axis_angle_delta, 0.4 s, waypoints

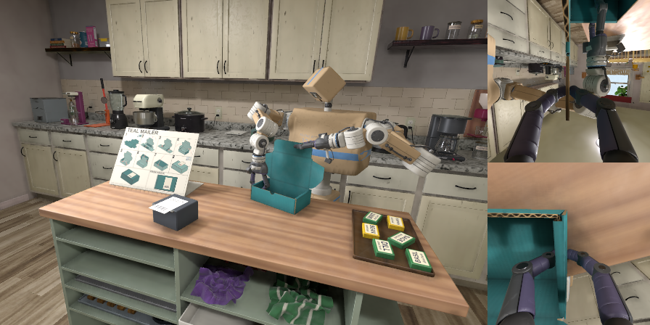R 463 -105 21, -5 0 -100, 0 -100 0, 2, tips 0 -17 144, 0 2 144. L 384 34 246, 2 -96 -27, 100 3 -4, 0, tips 0 7 146, 0 -7 146. Base. Camera 1370 550 468, -74 -61 -27, -64 77 3

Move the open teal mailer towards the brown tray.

right position: 0.0 0.0 0.0; gripper: 0.0; thumb: 0.0 2.7 -1.4; index: 0.0 -3.6 -2.8
left position: -0.6 0.0 0.0; rotation: -0.04 1.00 0.00 15.8; gripper: 0.0; thumb: 0.0 -2.9 -1.9; index: 0.0 4.0 -3.1
base: 0.0 0.0 0.0
